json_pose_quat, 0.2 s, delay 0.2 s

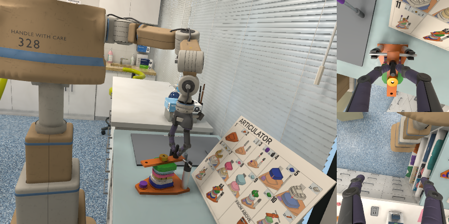R 285 -197 423, 0 0 -100, 0 100 0, 126, tips 0 -74 146, 0 74 147. L 422 433 136, 0 0 -100, 96 27 0, 11, tips 0 15 145, 0 -14 145. Base. Camera 1106 102 509, -88 36 -30, 33 93 15
{"right": {"position": [0.285, -0.197, 0.423], "rotation": [0.002, 0.000, -1.000, 0.000], "gripper": 0.126, "thumb": [0.000, -0.074, 0.146], "index": [0.000, 0.074, 0.147]}, "left": {"position": [0.422, 0.433, 0.136], "rotation": [0.000, 0.603, 0.798, -0.001], "gripper": 0.011, "thumb": [0.000, 0.015, 0.145], "index": [0.000, -0.014, 0.145]}, "base": [0.000, 0.000, 0.000]}

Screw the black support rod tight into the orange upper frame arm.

{"right": {"position": [0.285, -0.196, 0.424], "rotation": [0.001, 0.000, -1.000, 0.000]}, "left": {"position": [0.422, 0.433, 0.137], "rotation": [0.001, 0.151, 0.988, -0.001], "thumb": [0.000, 0.014, 0.145], "index": [0.000, -0.013, 0.145]}}
